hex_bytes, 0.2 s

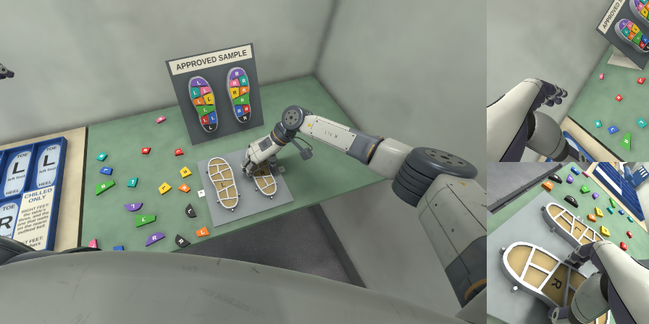R 56 637 377, -2 100 -1, -95 -2 -33, 65, tips 16 6 124, 23 85 126, 6 87 125, -10 42 56, -22 42 51. L -483 261 322, 0 100 0, -17 0 -99, 96, tips 15 12 123, 21 -106 124, 4 -100 125, -13 -104 122, -28 -104 103. Base. Head 10 57. Camera 666, 0 84 54, 100 0 0

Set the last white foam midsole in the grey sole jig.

8008008008008008007A18008008008008008008008008008008008008008008008008008008008008003BC8008008007D480080081AA1960B81AA8865484DAAD79D800800800800800
